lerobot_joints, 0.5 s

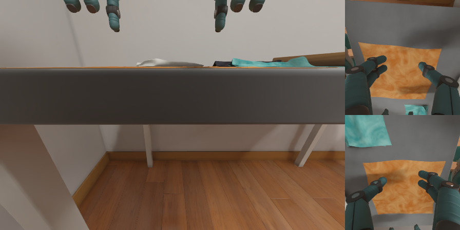R joints 146 65 -76 121 -61 93 89, 395 -88 78, 0 0 -100, -100 -1 0, 67, tips 0 -43 145, 12 42 146, -12 42 147. L joints 146 70 -77 123 -61 93 87, 398 110 79, 1 0 -100, 100 0 1, 68, tips 0 43 146, 12 -42 146, -12 -42 147. Torso joints 241. Base. Head 0 23. Camera 176 0 1, 92 0 -39, 0 -100 0
{"right_j1.pos": 145.7, "right_j2.pos": 65.3, "right_j3.pos": -76.1, "right_j4.pos": 121.4, "right_j5.pos": -61.4, "right_j6.pos": 92.8, "right_j7.pos": 88.9, "right_grip.pos": 54, "right_thumb_x.pos": 0.0, "right_thumb_y.pos": -42.9, "right_thumb_z.pos": 145.3, "right_index_x.pos": 11.5, "right_index_y.pos": 41.5, "right_index_z.pos": 146.5, "right_middle_x.pos": -11.5, "right_middle_y.pos": 41.9, "right_middle_z.pos": 146.5, "left_j1.pos": 146.0, "left_j2.pos": 69.6, "left_j3.pos": -76.8, "left_j4.pos": 122.9, "left_j5.pos": -61.3, "left_j6.pos": 92.9, "left_j7.pos": 86.8, "left_grip.pos": 54, "left_thumb_x.pos": 0.0, "left_thumb_y.pos": 43.4, "left_thumb_z.pos": 145.7, "left_index_x.pos": 11.5, "left_index_y.pos": -41.9, "left_index_z.pos": 146.3, "left_middle_x.pos": -11.5, "left_middle_y.pos": -41.5, "left_middle_z.pos": 146.7, "t1.pos": 241.2, "forward.pos": 0.0, "left.pos": 0.0, "turn_left.pos": 0.0, "pan.pos": 0.1, "tilt.pos": 22.9}

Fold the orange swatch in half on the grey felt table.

{"right_j1.pos": 144.9, "right_j2.pos": 65.4, "right_j3.pos": -76.4, "right_j4.pos": 123.3, "right_j5.pos": -61.8, "right_j6.pos": 91.6, "right_j7.pos": 90.7, "right_grip.pos": 54, "right_thumb_x.pos": 0.0, "right_thumb_y.pos": -43.6, "right_thumb_z.pos": 145.8, "right_index_x.pos": 11.5, "right_index_y.pos": 41.9, "right_index_z.pos": 146.5, "right_middle_x.pos": -11.5, "right_middle_y.pos": 42.2, "right_middle_z.pos": 146.6, "left_j1.pos": 146.2, "left_j2.pos": 69.9, "left_j3.pos": -78.4, "left_j4.pos": 124.8, "left_j5.pos": -61.5, "left_j6.pos": 91.1, "left_j7.pos": 87.4, "left_grip.pos": 55, "left_thumb_x.pos": 0.0, "left_thumb_y.pos": 43.7, "left_thumb_z.pos": 146.0, "left_index_x.pos": 11.5, "left_index_y.pos": -42.2, "left_index_z.pos": 146.3, "left_middle_x.pos": -11.5, "left_middle_y.pos": -42.3, "left_middle_z.pos": 146.6, "t1.pos": 241.2, "forward.pos": 0.0, "left.pos": -0.2, "turn_left.pos": 0.0, "pan.pos": 0.1, "tilt.pos": 22.9}
